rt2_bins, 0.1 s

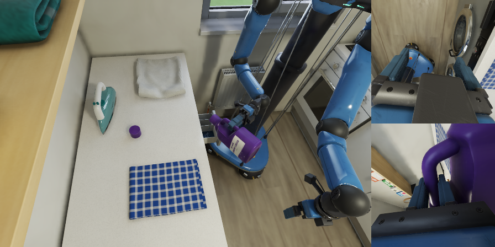R 469 -65 121, 96 -25 -12, -9 12 -99, 24. L 679 316 185, 0 0 -100, 61 -79 0, 94. Camera 1021 21 907, -46 -29 -84, -59 80 5

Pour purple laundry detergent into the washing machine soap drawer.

0 129 131 125 122 129 128 251 128 128 128 128 128 128 0
